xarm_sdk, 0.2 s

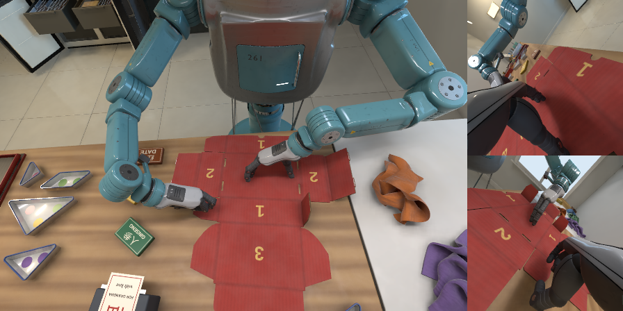R 597 -175 16, -1 9 -100, -2 100 9, 26, tips 16 18 107, 16 75 108, 6 44 75. L 484 19 15, 19 -1 -98, -9 100 -2, 96, tips 15 13 123, 20 -102 125, 4 -111 126. Base. Camera 808 -10 633, -52 -11 -84, -10 99 -7
right.set_servo_cartesian([596.9, -175.4, 15.9, 174.9, -0.3, -178.6])
right.set_gripper_position(228)
right.move_thumb(15.9, 18.5, 106.7)
right.move_index(16.2, 74.9, 107.8)
right.move_middle(5.8, 43.5, 74.6)
left.set_servo_cartesian([484.2, 19.2, 14.6, -178.6, 10.7, -174.5])
left.set_gripper_position(850)
left.move_thumb(14.8, 13.2, 122.6)
left.move_index(20.2, -101.7, 125.1)
left.move_middle(4.4, -110.9, 125.5)
base.move(0.0, 0.0, 0.0)

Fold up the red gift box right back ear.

right.set_servo_cartesian([597.0, -173.4, -0.1, 174.8, -0.3, -178.6])
right.set_gripper_position(225)
right.move_thumb(16.2, 19.2, 106.3)
right.move_index(16.1, 74.8, 107.8)
right.move_middle(5.8, 43.5, 74.5)
left.set_servo_cartesian([485.2, 21.7, 1.5, -180.9, 10.4, -174.6])
left.set_gripper_position(779)
left.move_thumb(16.0, 9.8, 123.8)
left.move_index(21.3, -92.7, 127.1)
left.move_middle(4.1, -107.0, 125.7)
